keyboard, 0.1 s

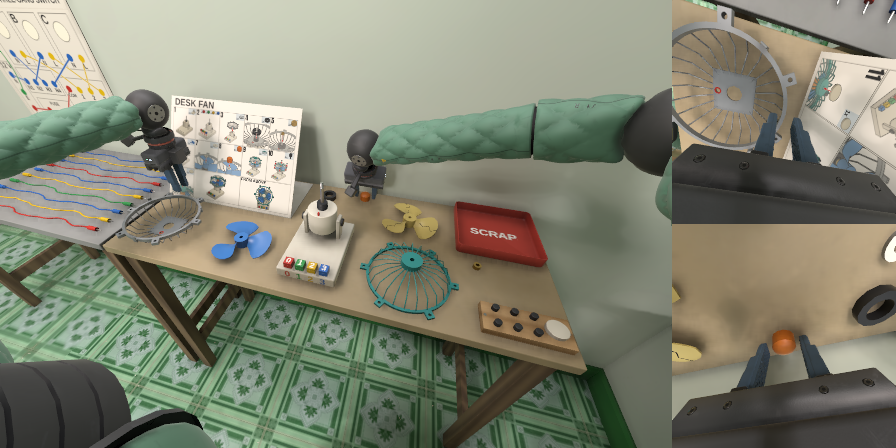R 94 486 711, 11 91 40, -96 0 28, 42. L -447 428 669, 0 100 0, 25 0 97, 20. Camera 509, 0 65 76, 100 0 0

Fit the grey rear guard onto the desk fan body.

R> f2
